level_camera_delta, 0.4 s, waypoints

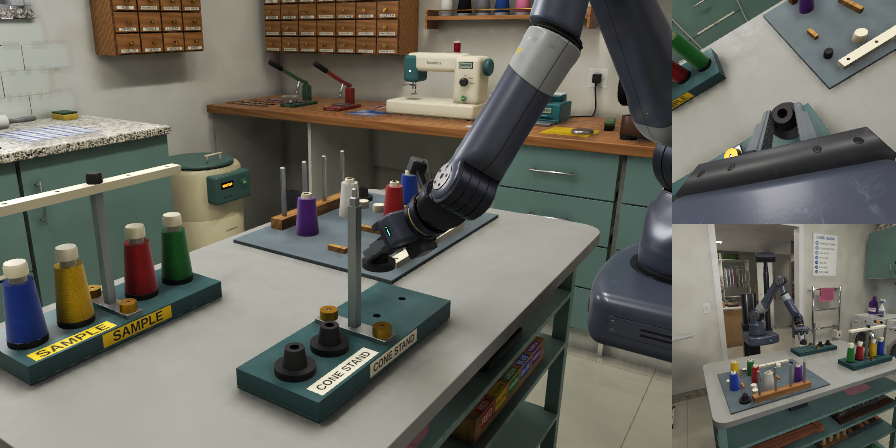R 69 357 967, -46 63 63, 80 0 60, 31. Base. Camera 1274, 0 31 95, 100 1 0

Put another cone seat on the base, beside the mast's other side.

R495520431500500500469 B500500500
